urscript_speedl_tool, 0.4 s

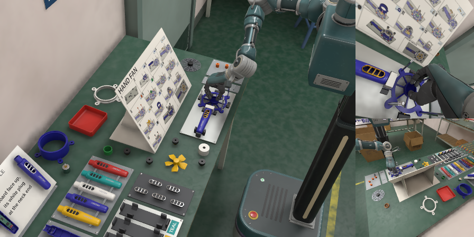R 213 1175 1272, 3 100 -2, -86 3 51, 16, tips 15 31 124, 24 62 125, 6 62 125, -10 40 66, -21 39 59. Base. Camera 1963, 4 72 69, 100 -5 0

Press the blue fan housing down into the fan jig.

speedl(in_tool([-0.002, -0.002, 0.005, 0.00, 0.00, 0.00]), a=5)
rq_move(194)
set_thumb([0.000, 0.000, 0.000])
set_index([0.000, 0.008, 0.000])
set_middle([0.000, 0.000, 0.000])
set_ring([0.000, 0.000, 0.000])
set_little([0.000, 0.000, 0.000])
set_base([0.000, 0.000, 0.000])
